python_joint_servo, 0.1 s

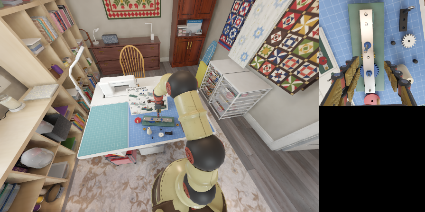R joints -1 21 33 86 0 40 111, 617 14 169, 0 0 -100, -94 33 0, 54. Torso joints 255. Camera 52 171 988, 61 -18 -77, -28 -96 0
arm.servo_j([-0.023, 0.367, 0.574, 1.501, -0.004, 0.697, 1.934])
arm.gripper.move(0.054)
torso.move(0.255)

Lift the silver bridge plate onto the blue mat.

arm.servo_j([-0.030, 0.457, 0.594, 1.446, 0.000, 0.637, 1.939])
